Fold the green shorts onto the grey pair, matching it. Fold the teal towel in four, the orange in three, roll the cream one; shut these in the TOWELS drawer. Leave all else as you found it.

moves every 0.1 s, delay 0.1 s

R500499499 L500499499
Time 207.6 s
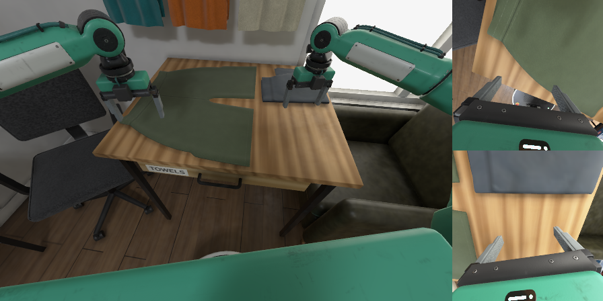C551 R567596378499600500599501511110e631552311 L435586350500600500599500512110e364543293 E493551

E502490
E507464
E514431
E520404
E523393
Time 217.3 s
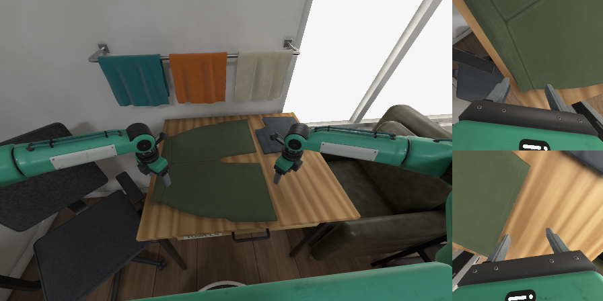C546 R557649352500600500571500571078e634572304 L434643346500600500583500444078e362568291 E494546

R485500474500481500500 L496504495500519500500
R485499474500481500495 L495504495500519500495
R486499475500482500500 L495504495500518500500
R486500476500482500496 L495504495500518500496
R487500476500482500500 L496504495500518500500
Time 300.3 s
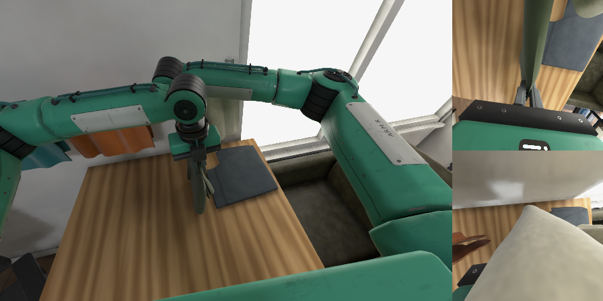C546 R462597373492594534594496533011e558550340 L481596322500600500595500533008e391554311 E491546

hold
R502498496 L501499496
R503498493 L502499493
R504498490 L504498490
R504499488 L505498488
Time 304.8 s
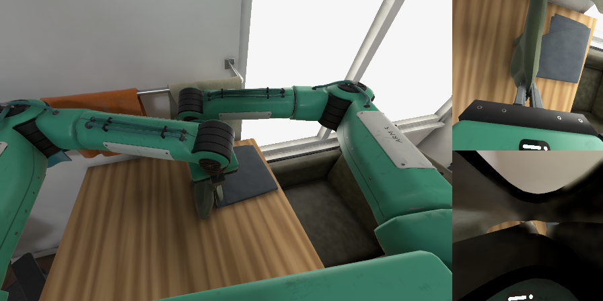C546 R473610375487587548595496531011e571557339 L490610324493595530595497532008e403556316 E491546

R513509507499500501500 L514509506e512504505
R513509507499500501500 L514508506500500500500e513503505
R514508508499500501500 L514508506e512504505
R513508507499500501500e512503498 L513508505499500500500
R510506505499500501500e509503498 L511506504
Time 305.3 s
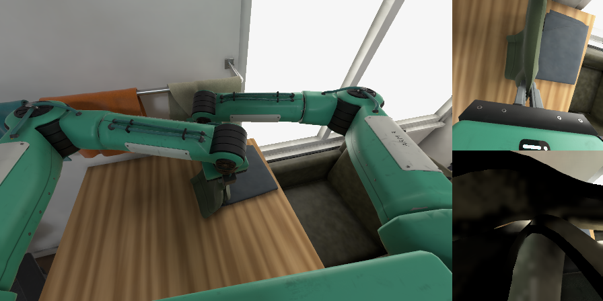C546 R480615380486588546595499531011e578560338 L497615328492596529595498532008e410558318 E491546

R507504503499500501500e505502499 L508504503
R503502501e504504499 L504502501
Re500503500
R500498500
hold
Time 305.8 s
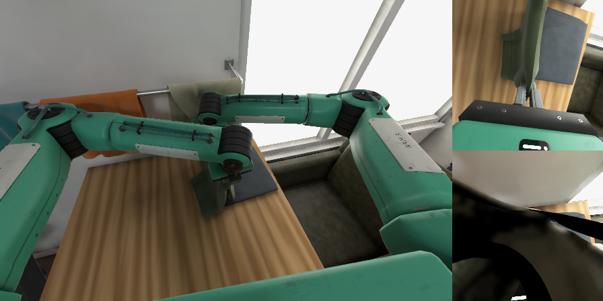C546 R482617381485588545595500531011e580561338 L499617330492596528595498532008e412559319 E491546

hold
hold
L500499498
hold
hold
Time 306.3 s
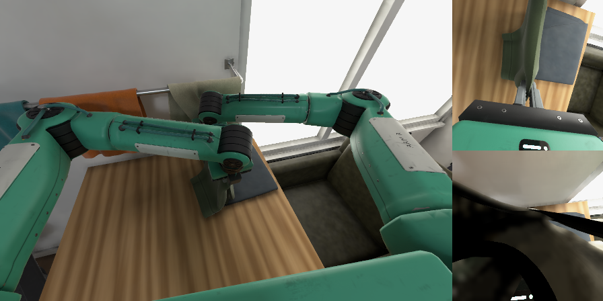C546 R482616381485588545595500531011e580561338 L499617329492596528595498532008e412559319 E491546

hold
hold
hold
hold
hold
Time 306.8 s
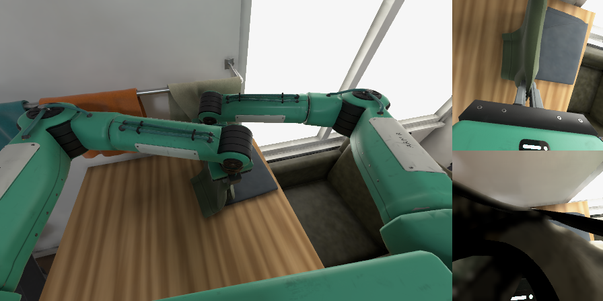C546 R482616381485588545595500531011e580561338 L499617329492596528595498532008e412559319 E491546

hold
R503502501500500501500 L504501501
R506504503499500502500 L507504503500500499500
R510507506499500502500 L510507504499500499500
R512508507499500503500 L512508506
R514510508498500503500 L514509507499500500500
R515511508498500503500 L515510507
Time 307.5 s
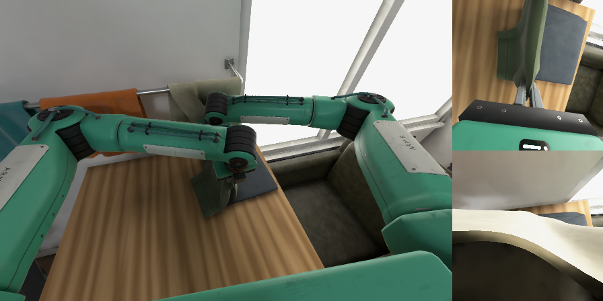C546 R487620384482589543595504531011e586564336 L504620332493596527595498532008e417562320 E491546

R515511509498500503500 L515510507
R513510508498500503500 L515510506499500499500
R513510507498500503500 L514510505
R512510506498500503500 L512510505499500499500
R512510506497500503500e508503497 L512510505498500499500
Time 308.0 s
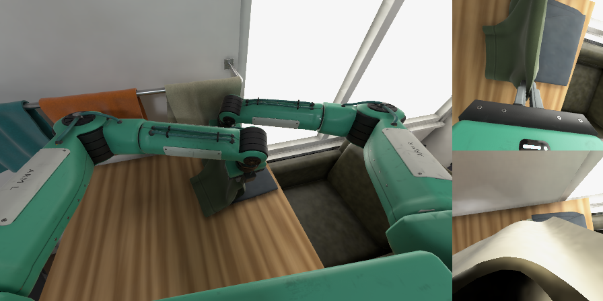C546 R495626388477589539594511531011e593569333 L512626336493597524595498532008e424566321 E491546

R512510506497499503500e507504497 L513510505498500499500
R512510506497499503500 L513510505498500499500
R512511506497500503500 L512510505498501499500
R511510506497500503500 L512510505498500499500
R511510505496499503500 L512510505498500499500
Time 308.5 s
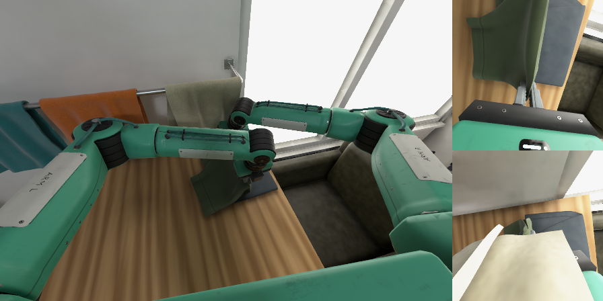C546 R501633392472590533593518531011e598572331 L518633340495598520595499532008e431571321 E491546

R512510505496499503500 L512510504498500499500
R511510504497499503500 L511510504
R511510504496499502500 L511510504498500499500
R511510504495499502500 L511510504497500499500
R511511504495499502500 L512510503497500499500e513505499
